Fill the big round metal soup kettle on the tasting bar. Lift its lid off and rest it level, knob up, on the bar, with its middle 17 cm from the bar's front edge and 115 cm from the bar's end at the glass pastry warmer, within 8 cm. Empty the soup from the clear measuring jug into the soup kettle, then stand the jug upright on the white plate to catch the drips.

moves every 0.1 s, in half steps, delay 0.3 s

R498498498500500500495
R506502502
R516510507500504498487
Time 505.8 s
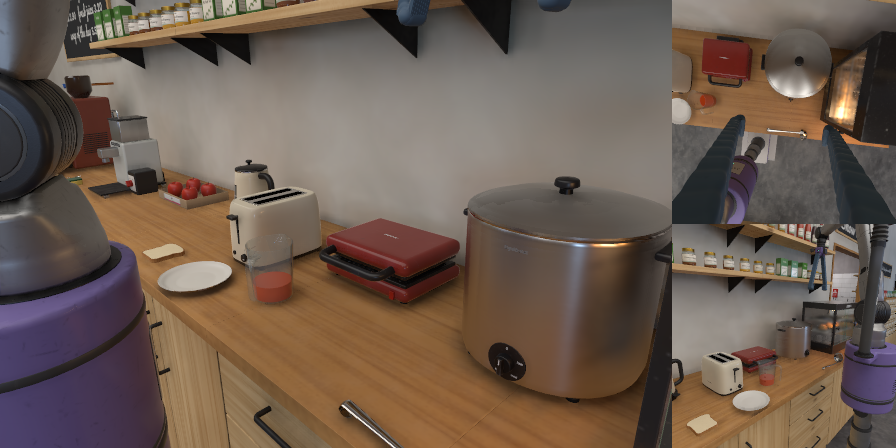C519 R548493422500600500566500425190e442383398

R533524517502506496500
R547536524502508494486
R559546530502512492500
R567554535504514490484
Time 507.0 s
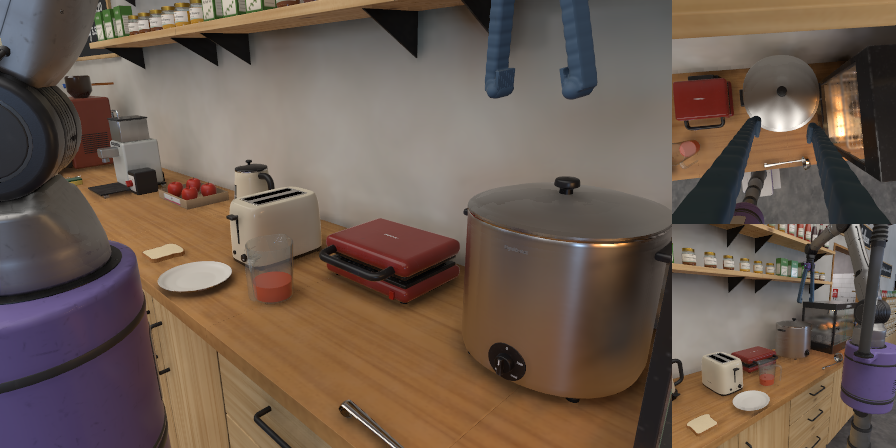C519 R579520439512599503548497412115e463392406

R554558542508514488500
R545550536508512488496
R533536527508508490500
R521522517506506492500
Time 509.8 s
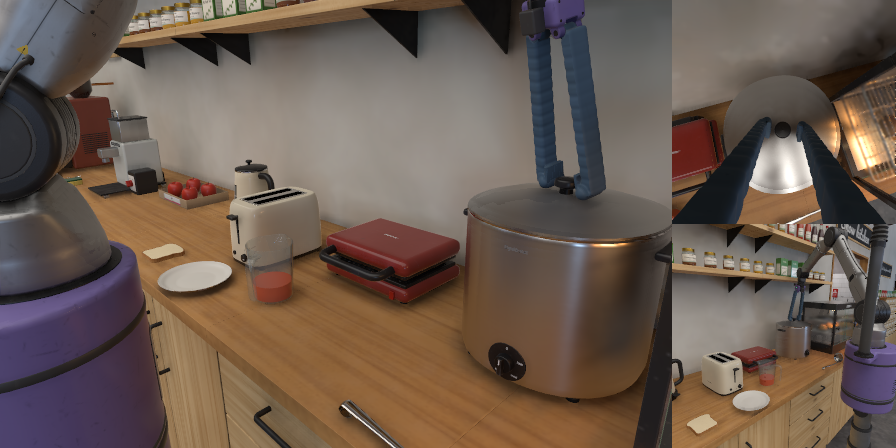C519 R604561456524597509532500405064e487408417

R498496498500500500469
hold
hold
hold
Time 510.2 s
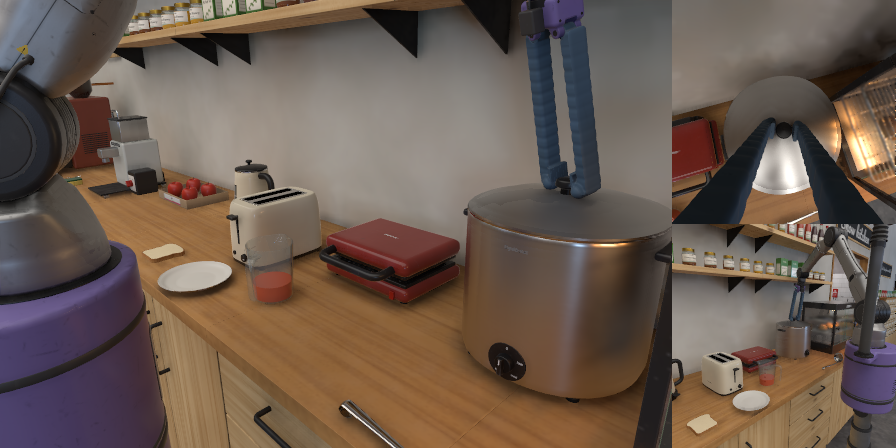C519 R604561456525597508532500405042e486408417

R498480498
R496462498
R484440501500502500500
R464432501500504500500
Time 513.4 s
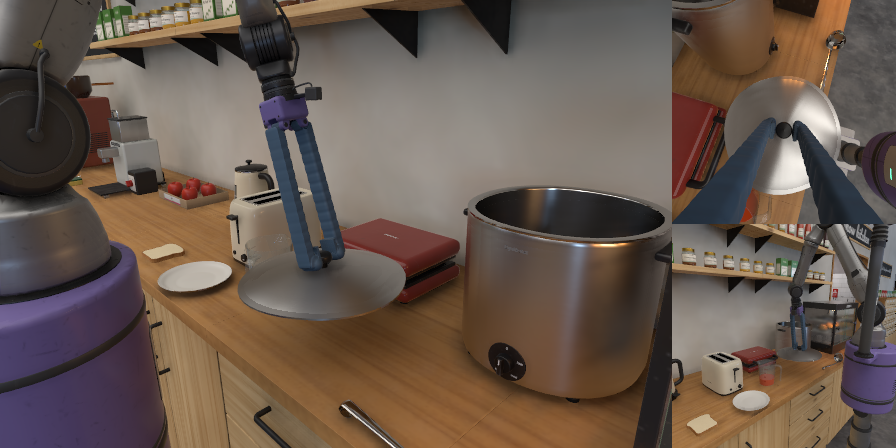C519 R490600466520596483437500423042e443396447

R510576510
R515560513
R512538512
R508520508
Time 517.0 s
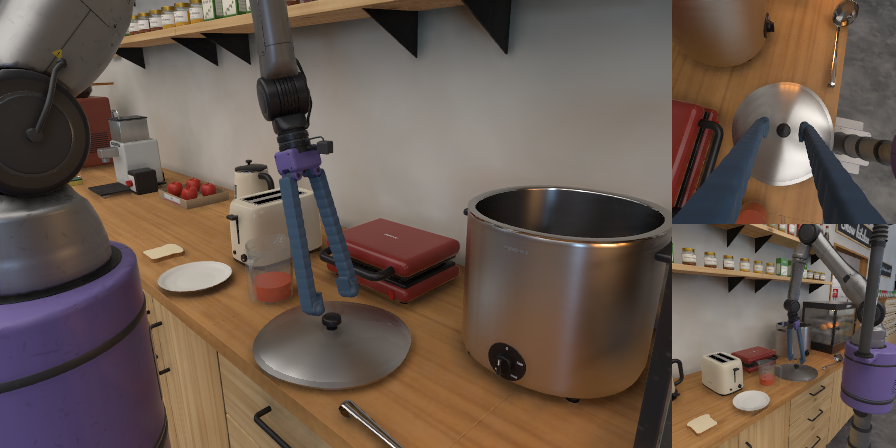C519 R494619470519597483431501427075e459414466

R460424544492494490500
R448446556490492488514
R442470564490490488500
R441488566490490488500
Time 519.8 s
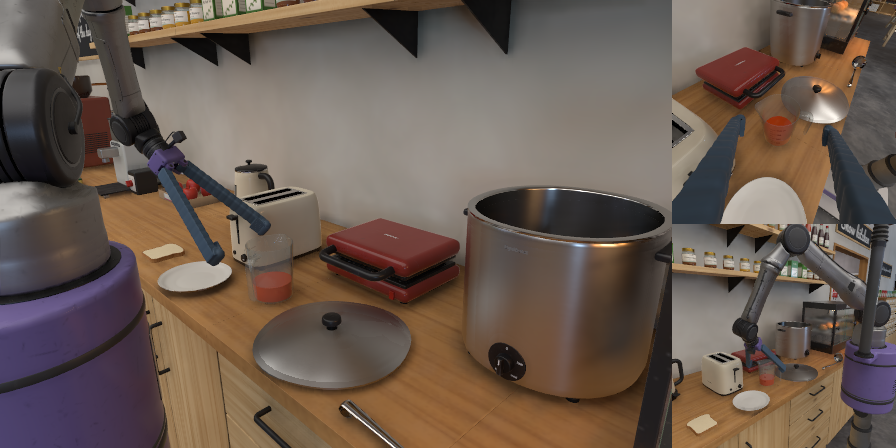C519 R439613529566570473462500407189e380443507

R523568485
R533558483
R541544480502498502500
R545526480
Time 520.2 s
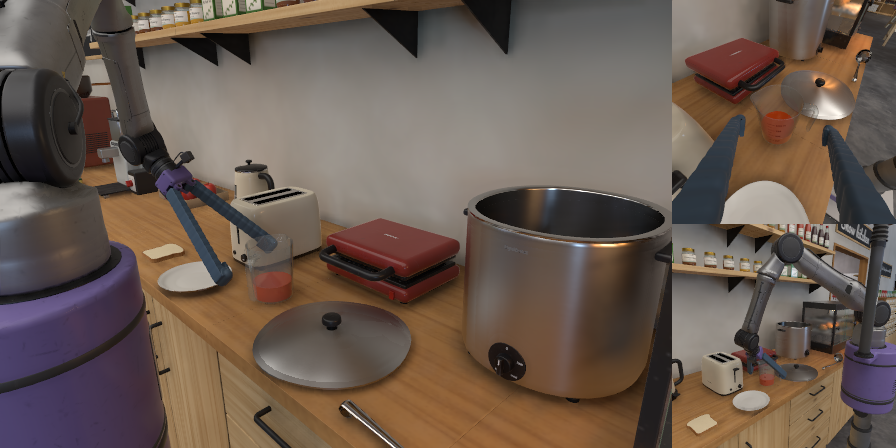C519 R444627527566570473462500408189e381452513

R543510480
R533504485
R522500489
R510498494
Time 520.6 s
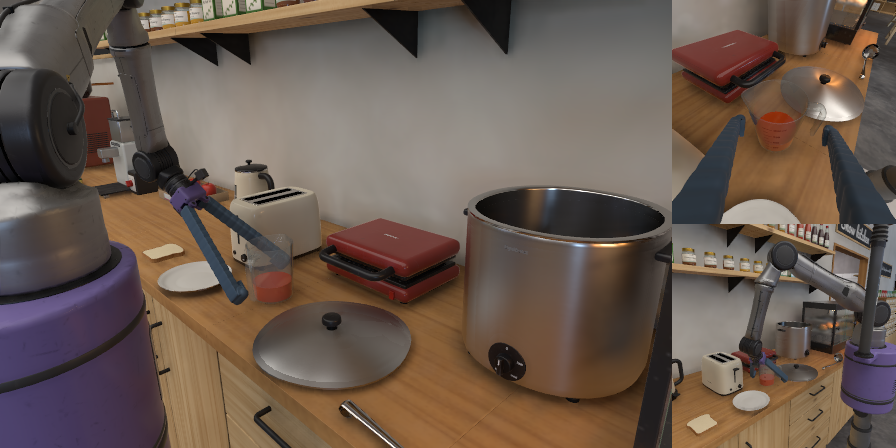C519 R453636523566570473462500407189e387459517

hold
hold
R498498500500500498460
R500498500500500500460
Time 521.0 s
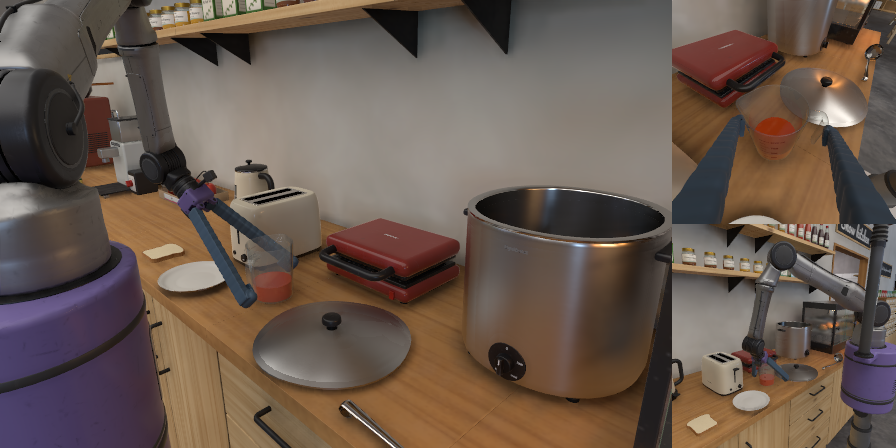C519 R457636521566571474463500407189e391458517

R500498500500500500460
hold
hold
R498496500500500500460
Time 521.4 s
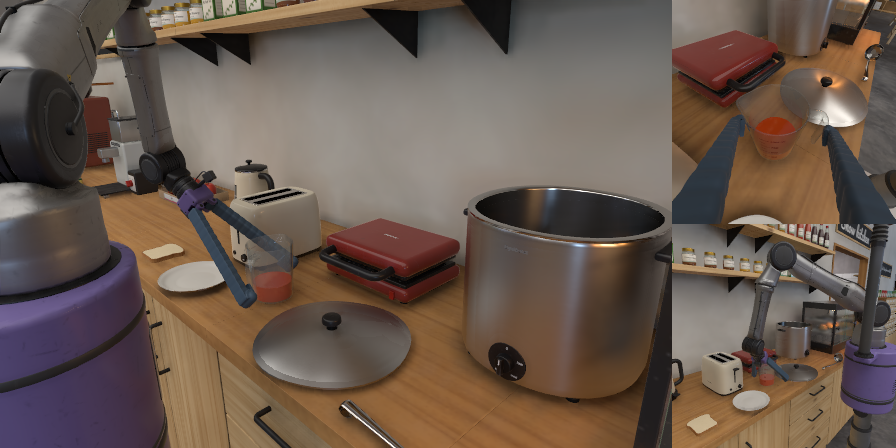C519 R457636521566570473463500407189e391458517

R498496498500500500490
R498496498500500500490
R498496498500500500490
hold
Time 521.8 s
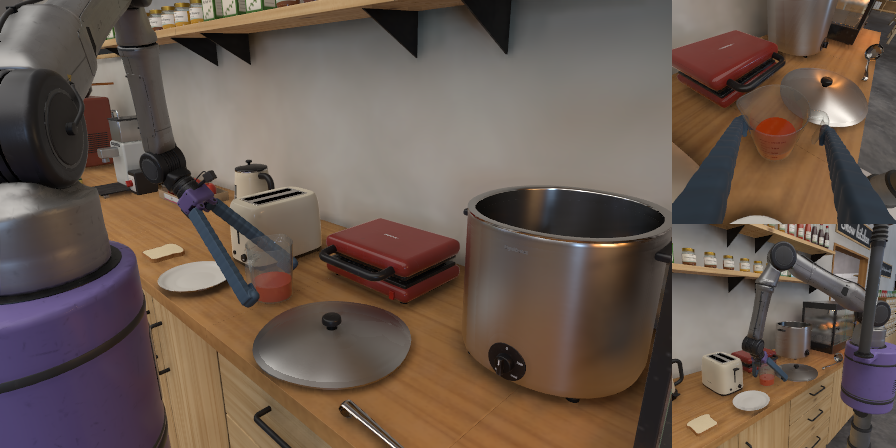C519 R457636521566570473462500407176e391458517

hold
hold
hold
R500484500
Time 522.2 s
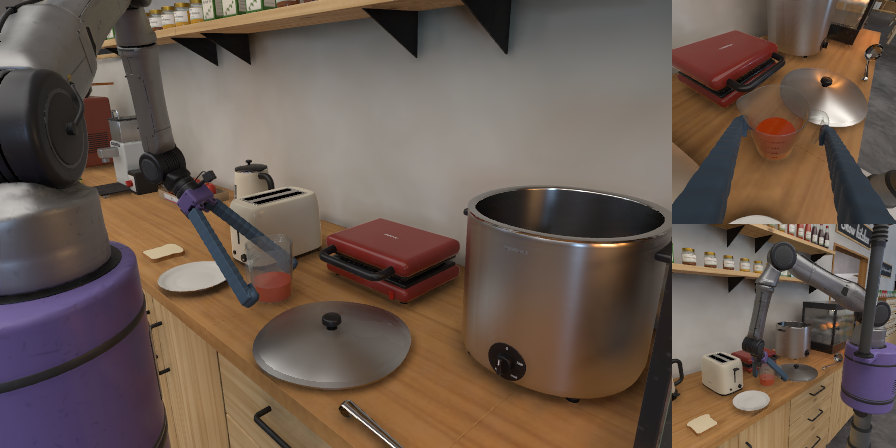C519 R457636521566570474463500407175e391458517

R500466500
R500446498
R498426498
R498408498
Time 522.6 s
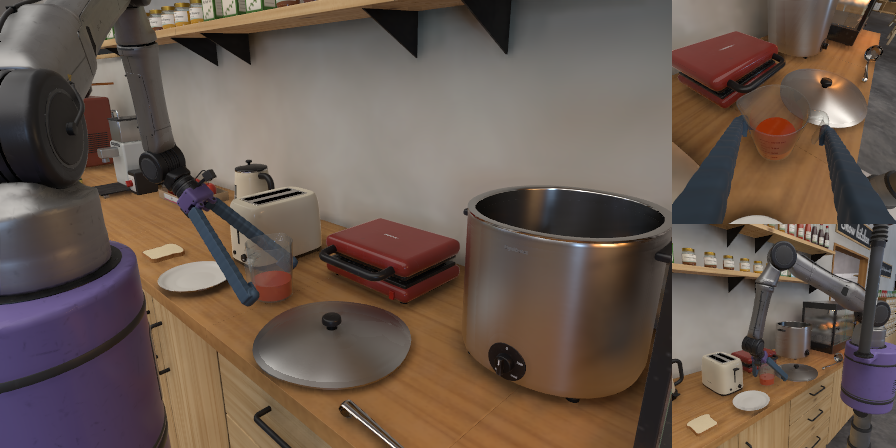C519 R457635521566570473463500407175e391458517

R498396498
R502390494500504498500
R510390490
R521396477
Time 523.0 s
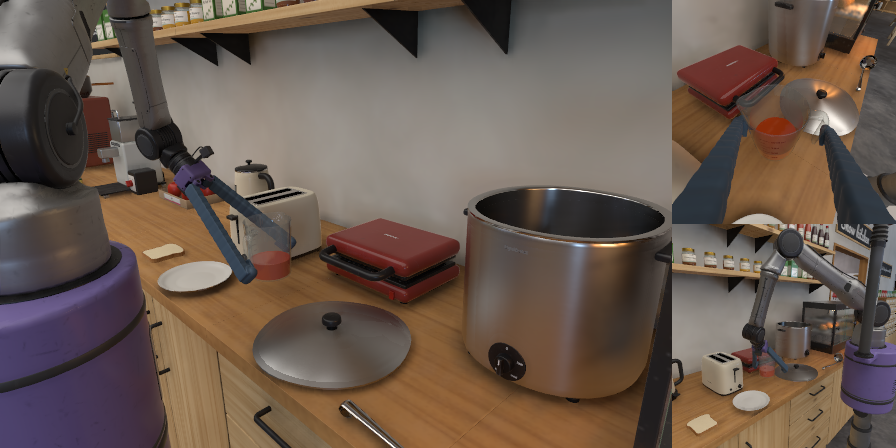C519 R457618521566571474463500407175e391445510

R533402465498504498500
R546418448
R558434438498504498500
R567450429500504498500
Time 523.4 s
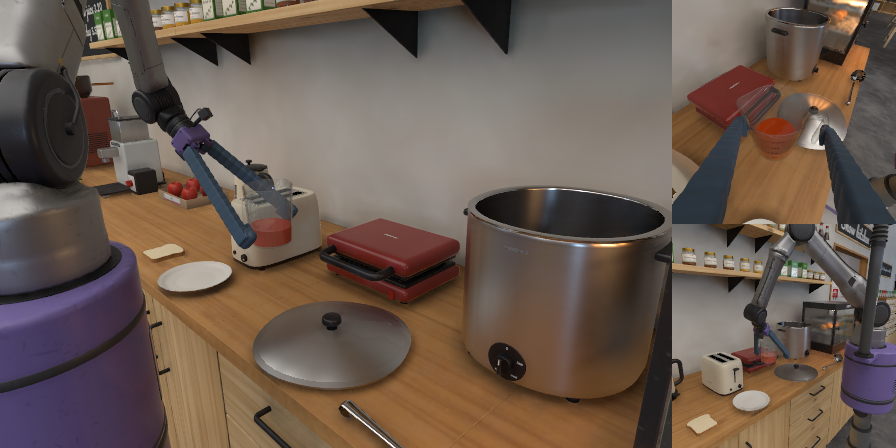C519 R460596518565571473462501408175e394427497

R569462425500506498500
R569468425
R571470425498504498500
R571472423498504498500
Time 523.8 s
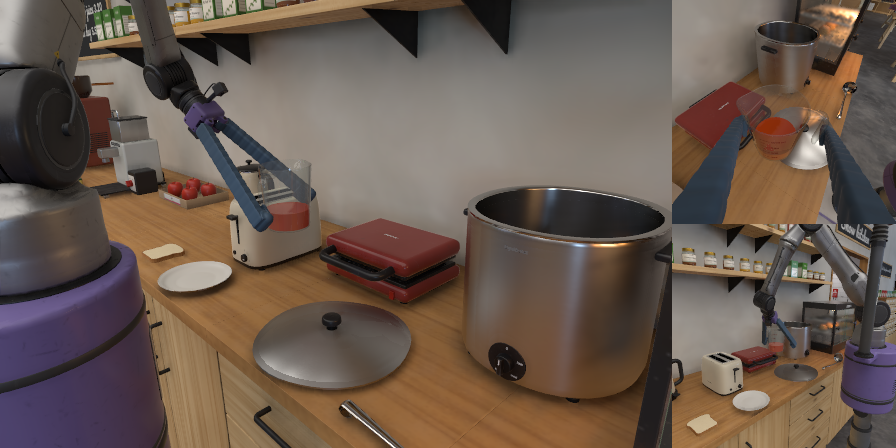C519 R474583504564571472459501409175e403413484

R571472423500504498500
R571470423500504496500
R569470423500504496500
R571470423500504498500
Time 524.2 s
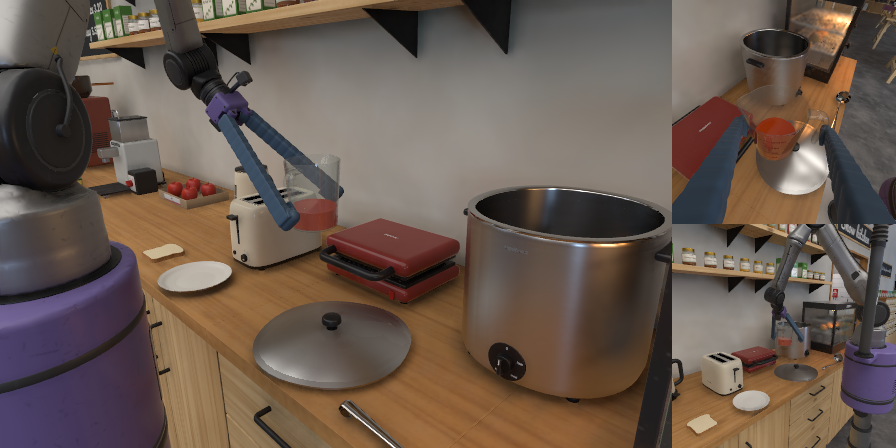C519 R490578487563571470457500410175e415406474

R571472423498504498500
R571472423498504498500
R571470425500504496500
R571470425500504496500
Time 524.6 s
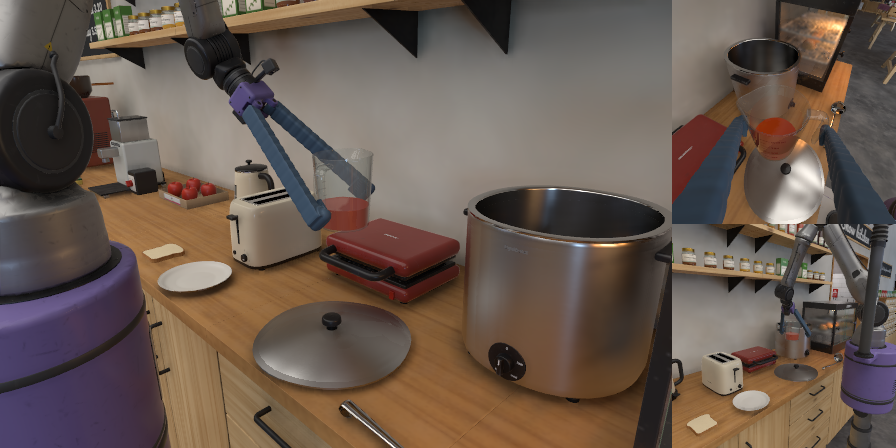C519 R506573471562571468454500411175e425400462

R571470423500504498500
R571470423498504498500
R571470423498504496500
R571472425500504496500
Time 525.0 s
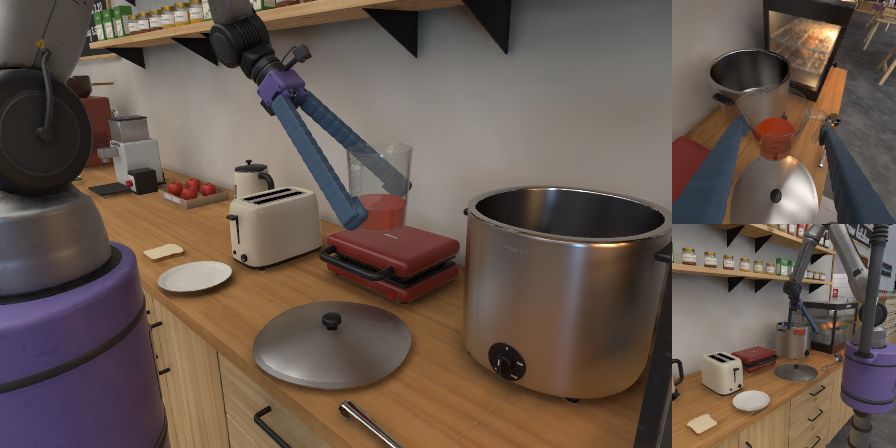C519 R522568454561571466452500412175e434395450

R569470425500504496500
R571470423
R571474423498504496500
R573478425
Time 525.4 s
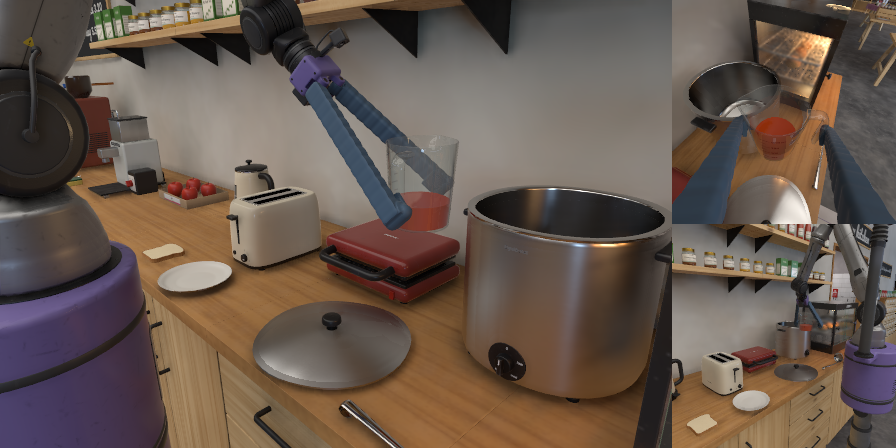C519 R538562437560572464449500414175e441391437

R573480425498504496500
R571484427
R565486431500502498500
R556488442500502498500
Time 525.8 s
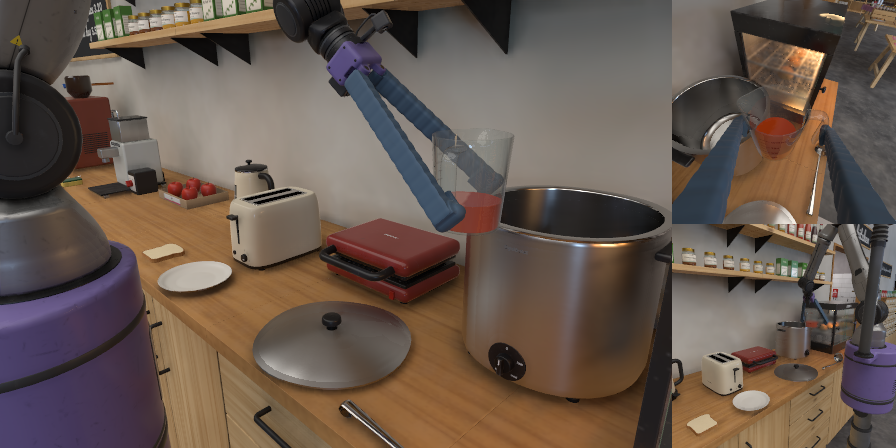C519 R552559423560571463447500415175e447390426

R544490454500502496500
R529492471498502496500
R517494485
R508496494
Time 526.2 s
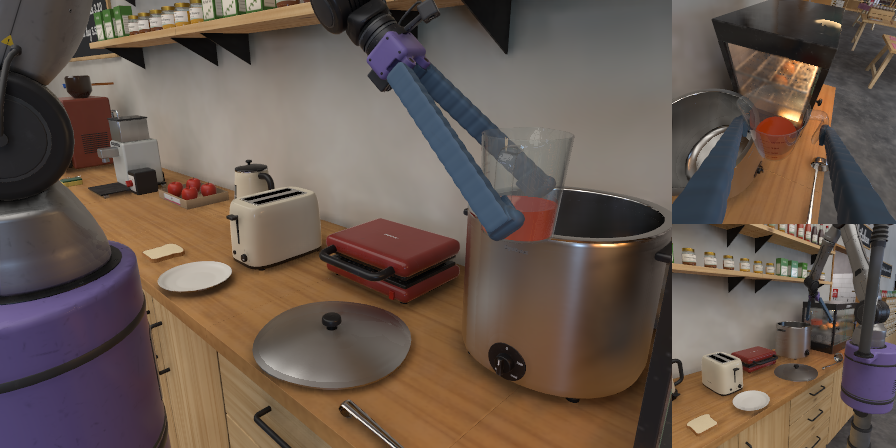C519 R568557406559571462445500416176e454390418

hold
hold
R498494500502500500500
hold
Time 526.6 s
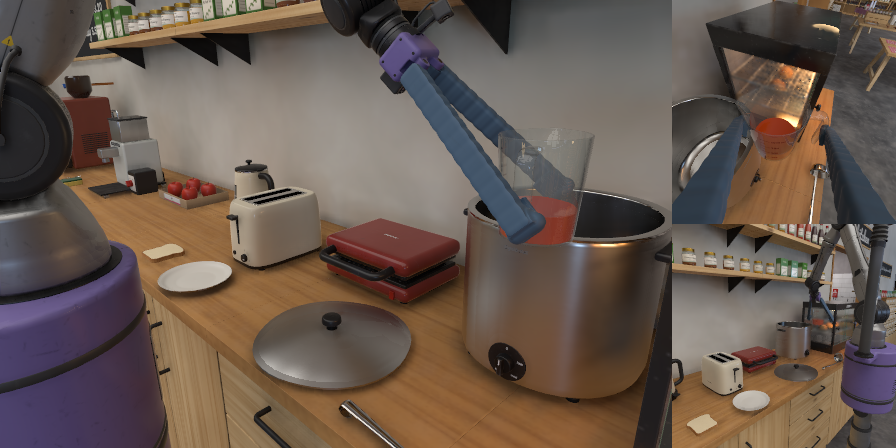C519 R572556403559570460445500417175e457391417

hold
R498494498498498502500
R498494494492498504500
R500492490486496509500
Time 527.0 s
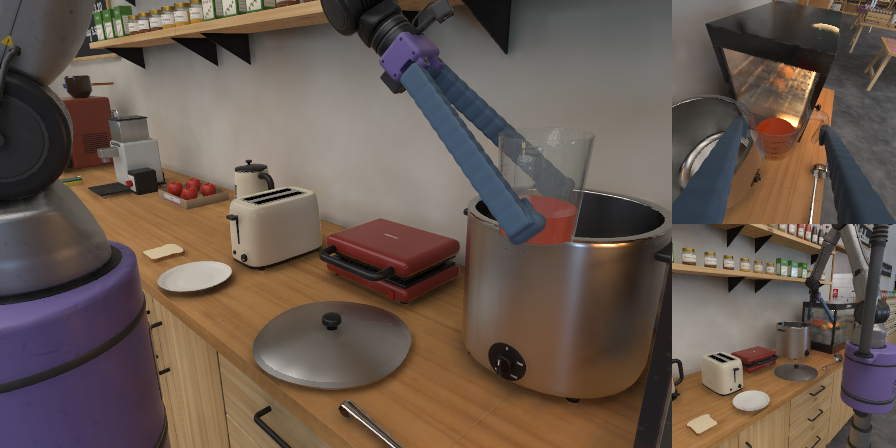C519 R572556403559570461445500417175e457391417

R504490488480494513500
R510486494475494515500
R514482499471492517500
R520476509469490517500
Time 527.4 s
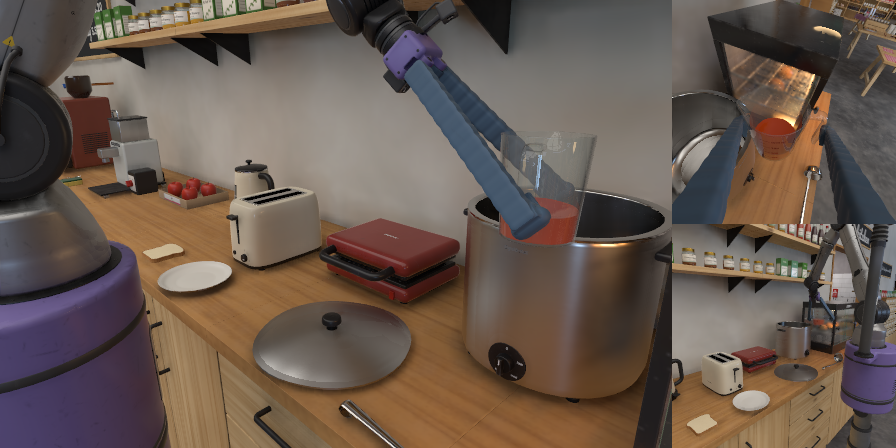C519 R572556402557570457446493416175e458392418

R525470515469490515500
R525466519468490513500
R525466523466490513500
R525468525466490513500
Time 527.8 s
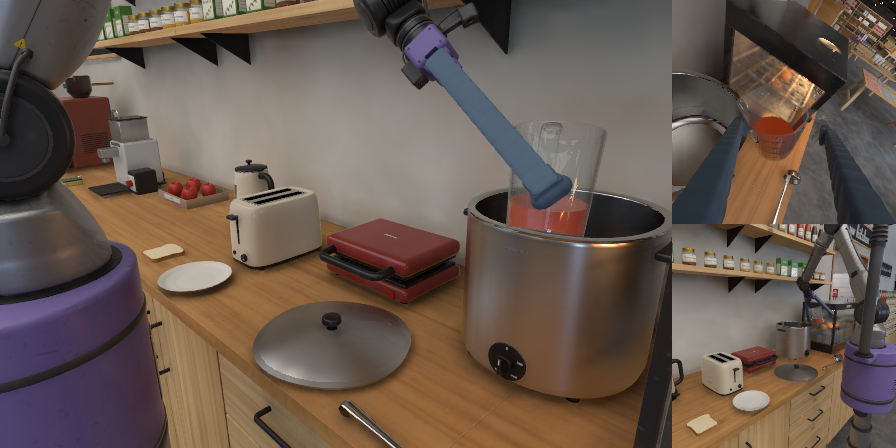C519 R575553402550567446454467417175e464397425

R523470525466490513500
R521470519468490513500
R517472515468490511500
R512476510470490509500
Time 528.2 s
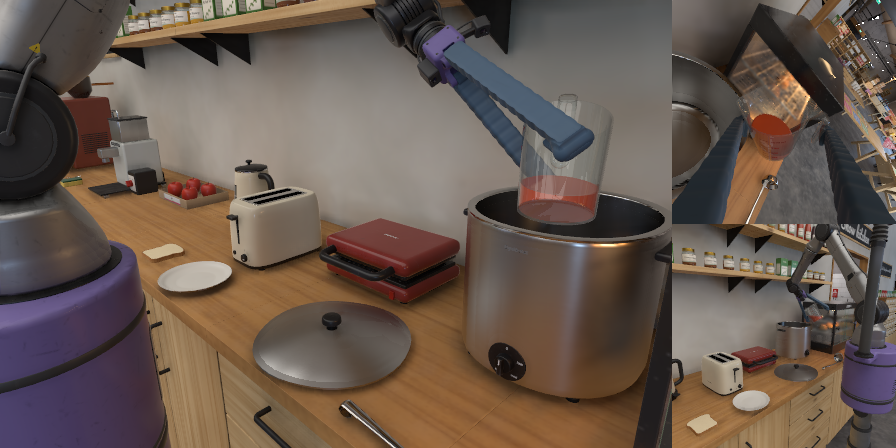C519 R582546407546557431467439428175e472405436

R510478504472490507500
R506482500476492507500
R506484500478494509500
R506486502480494507500
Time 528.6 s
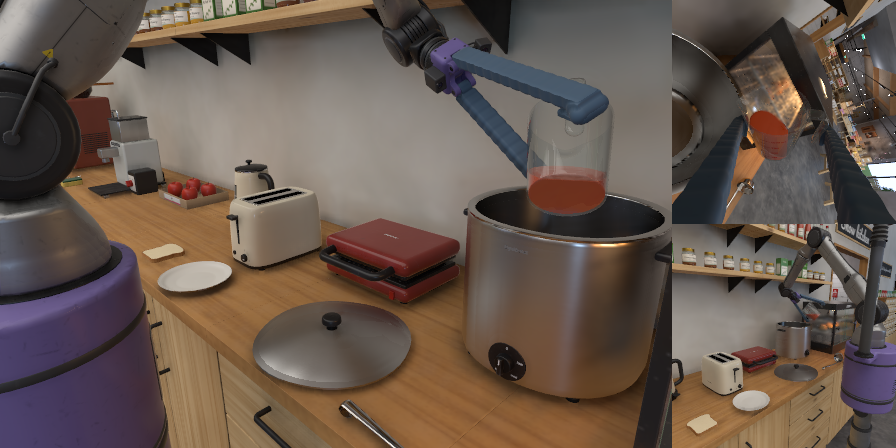C519 R585542411546543423478421443175e479414447

R506488502480494507500
R504488502480494505500
R504488504480496505500
R504488506480496507500
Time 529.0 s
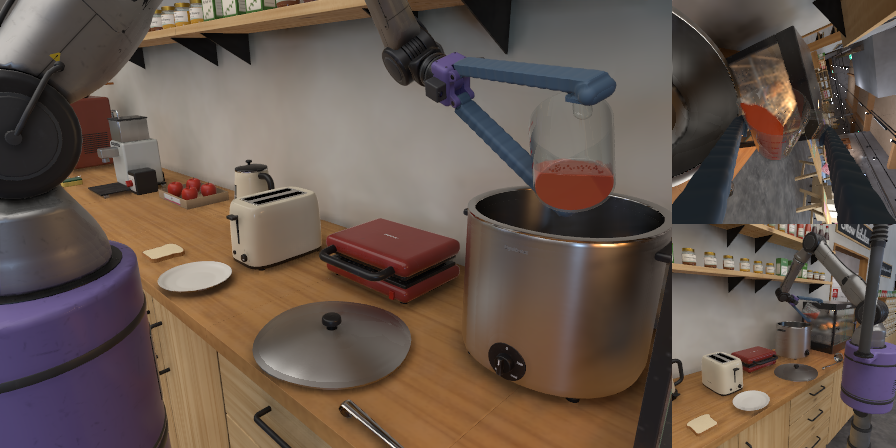C519 R587539411548533418485411456175e482420453

R506490508480494507500
R506490508480494505500
R504492508480494505500
R506492510480494505500
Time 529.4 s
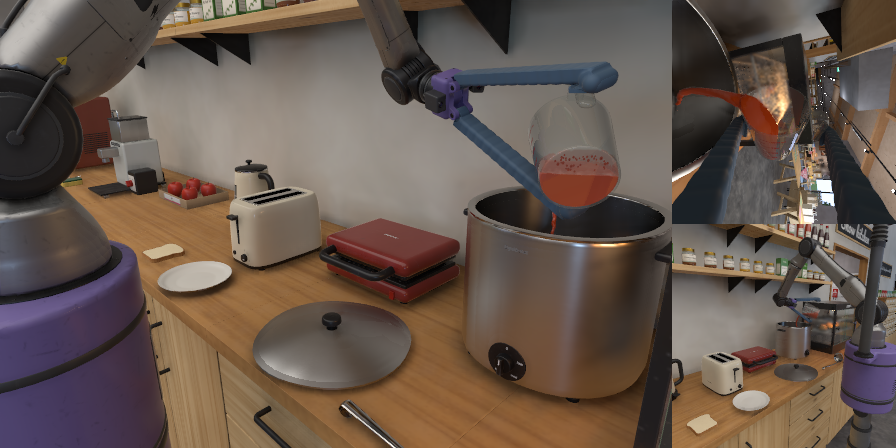C519 R589538412549522416491405470175e486427458

R506494510480494505500
R506492510480496505500
R504494512480496505500
R507496514480494505500
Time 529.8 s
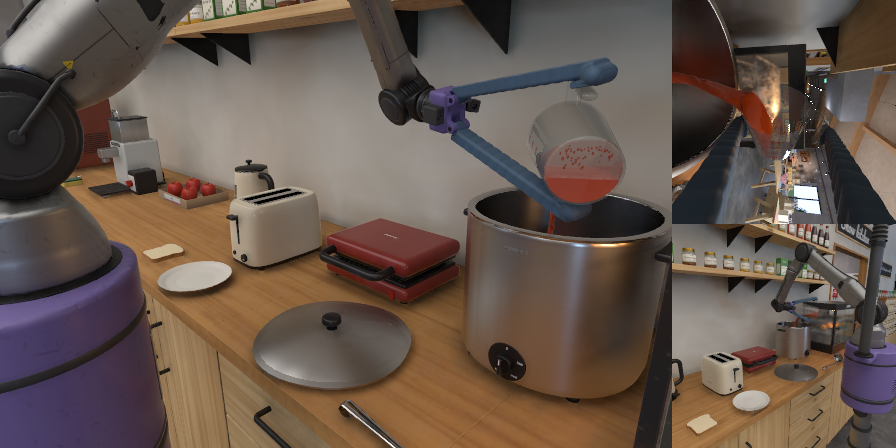C519 R591537415552511415496401485175e489434463

R507496516478492503500
R507494520474492503500
R507494524472494505500
R507490526470494505500
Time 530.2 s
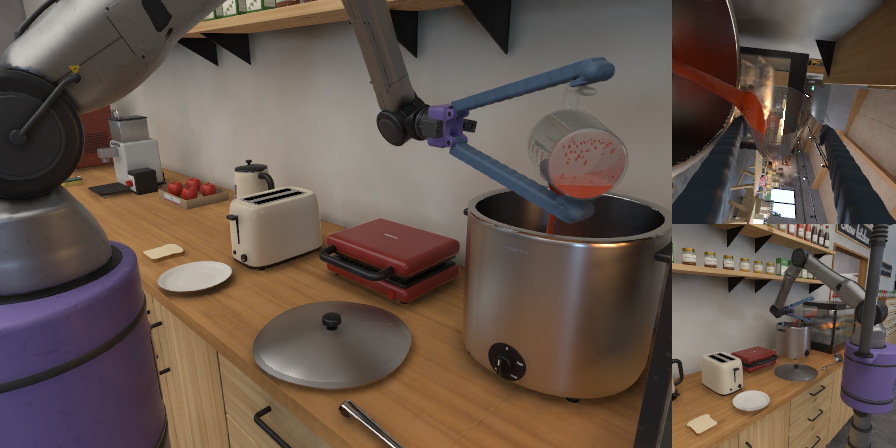C519 R593537418555500417500400500175e492442468

R507486526470494505500
R505486522472496503500
R503486518478498503500
R500490512484498503500
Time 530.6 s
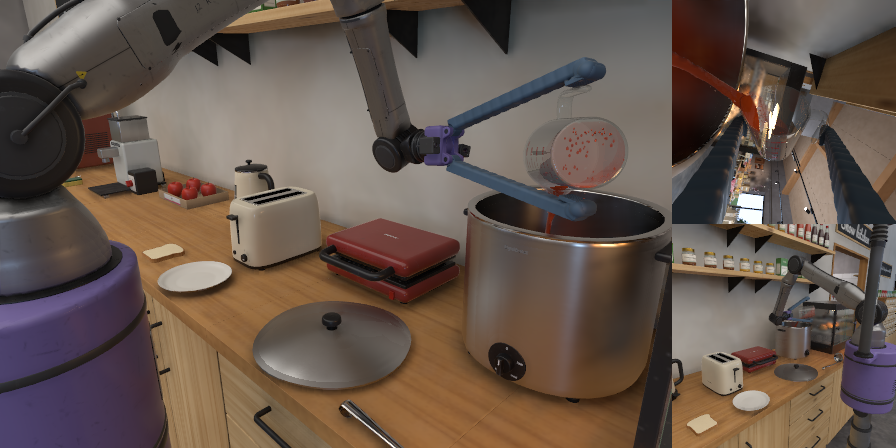C519 R595535423559485421504402522175e496453473

R498492506492500500500
hold
R498496498500500500500
R498496498
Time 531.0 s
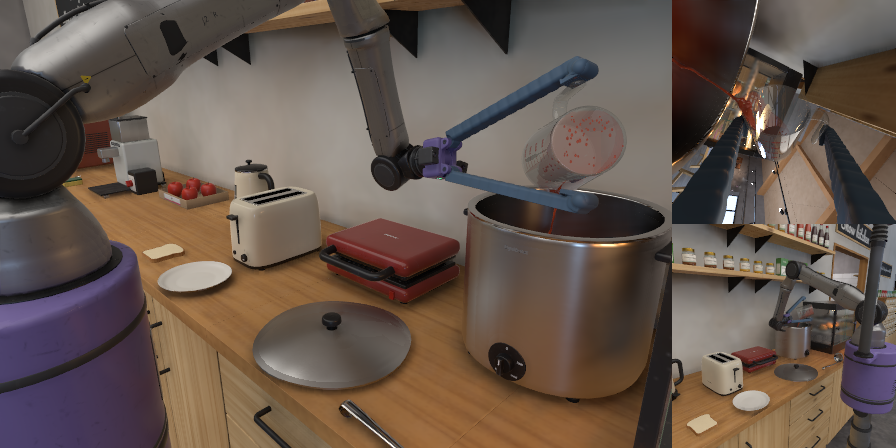C519 R595534427561474425506407536175e499461476

hold
hold
hold
hold
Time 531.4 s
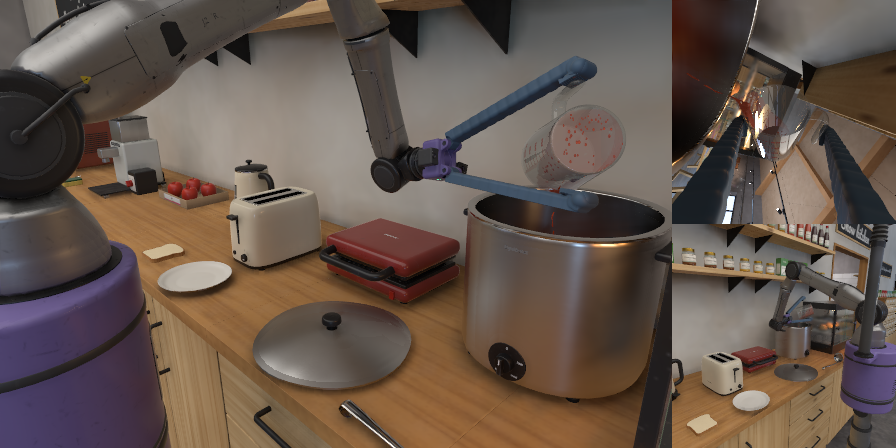C519 R595533428561474425505407537175e499462477

hold
hold
hold
hold
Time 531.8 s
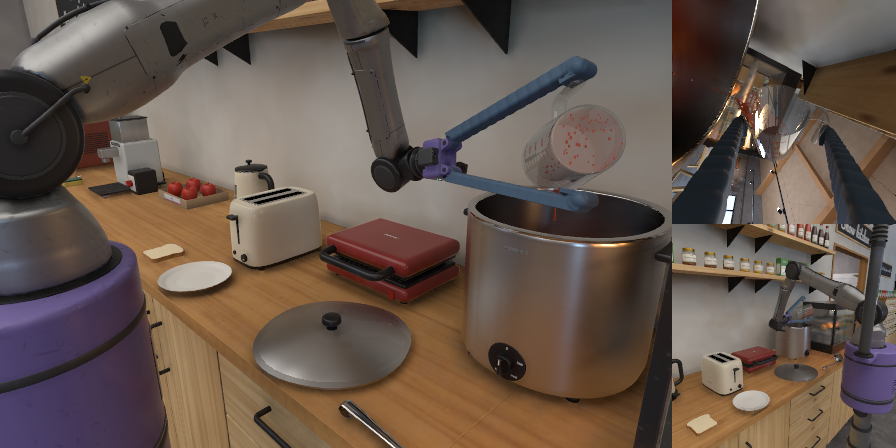C519 R596534428561474425505407537175e499462477

hold
hold
hold
hold
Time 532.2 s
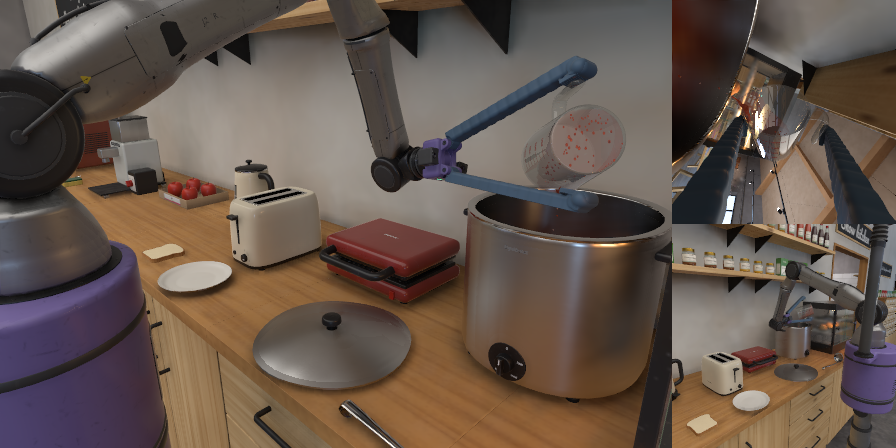C519 R596534428561474425505407537175e499462477

hold
hold
hold
hold
